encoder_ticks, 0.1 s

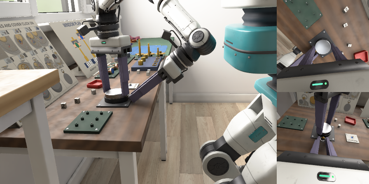R joints 92 -14 -122 106 -138 94 -44, 432 60 19, 78 -6 -62, -7 -100 0, 24. L joints 93 16 -103 80 -83 80 121, 493 56 38, -4 1 -100, 84 -54 -4, 69. Torso joints 227. Base. Camera 337 804 272, 11 -95 -31, -99 -9 -6
3090,1891,659,3256,479,3119,1550,24,3110,2232,875,2963,1104,2958,3421,69,227,0,0,2048

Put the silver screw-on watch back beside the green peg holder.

3089,1891,656,3255,475,3117,1551,14,3120,2230,870,2961,1117,2959,3528,60,228,0,0,2048
